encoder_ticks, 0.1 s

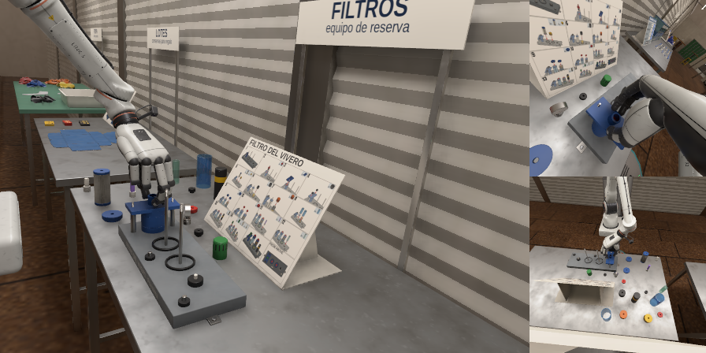R joints -26 9 128 -64 68 110, 492 55 127, 2 0 -100, 30 -95 1, 39, tips 22 36 176, 34 96 178, 9 96 178, -14 57 90, -31 56 82. Torso joints 587. Base. Camera 196 -915 507, 53 79 -29, 84 -53 9
1757,2153,3501,1319,2818,3300,39,22,36,176,34,96,178,9,96,178,-14,57,90,-31,56,82,587,0,0,2048

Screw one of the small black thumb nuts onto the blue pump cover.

1757,2153,3500,1319,2818,3300,38,22,37,176,34,96,178,9,96,178,-14,57,93,-30,57,83,587,0,0,2048
